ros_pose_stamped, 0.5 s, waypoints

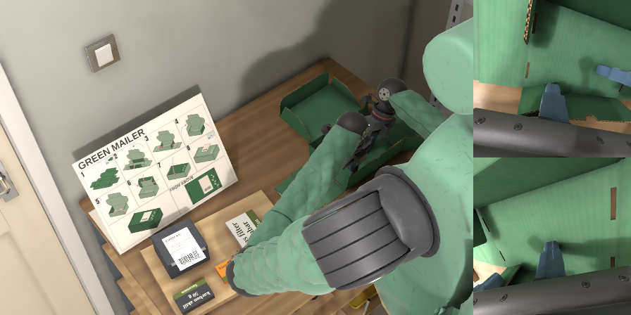R 663 -293 15, -7 40 -91, 14 -90 -41, 0. L 603 -192 59, 10 -15 -98, 15 -97 17, 0. Base. Camera -336 614 1515, 60 -28 -75, -49 -87 -7
right_pose: {position: {x: 0.6632, y: -0.2934, z: 0.0150}, orientation: {x: -0.975, y: -0.076, z: 0.017, w: 0.209}}
right_gripper: {position: 0.0000}
left_pose: {position: {x: 0.6033, y: -0.1918, z: 0.0589}, orientation: {x: 0.993, y: 0.080, z: 0.045, w: 0.080}}
left_gripper: {position: 0.0000}
base: {forward: 0.0000, left: 0.0000, turn_left: 0.000}

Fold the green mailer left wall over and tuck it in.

right_pose: {position: {x: 0.6623, y: -0.2912, z: 0.0041}, orientation: {x: -0.975, y: -0.079, z: 0.019, w: 0.206}}
right_gripper: {position: 0.0001}
left_pose: {position: {x: 0.6246, y: -0.1139, z: 0.1024}, orientation: {x: 0.994, y: 0.082, z: 0.059, w: 0.049}}
left_gripper: {position: 0.0718}
